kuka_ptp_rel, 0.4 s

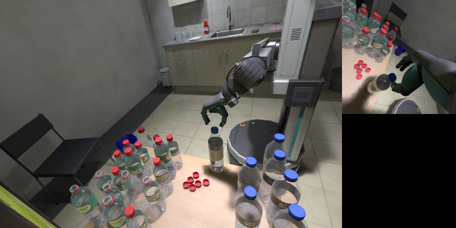R joints -86 101 309 -38 -102 89, 209 774 1001, 0 1 -100, 99 -17 0, 42, tips 13 19 122, 23 76 123, 6 77 123, -9 31 77, -18 32 68. Torso joints 553. Camera 60 1276 1409, 47 -70 -54, -88 -44 -20

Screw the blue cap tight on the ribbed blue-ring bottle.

PTP_REL {A1 -0.86, A2 3.55, A3 -60.5, A4 -1.30, A5 7.32, A6 6.28}
GRIP(44.0)
SET_ring({ring_x -0.2, ring_y 0.2, ring_z 1.2})
SET_little({little_x -0.2, little_y 0.5, little_z 1.1})
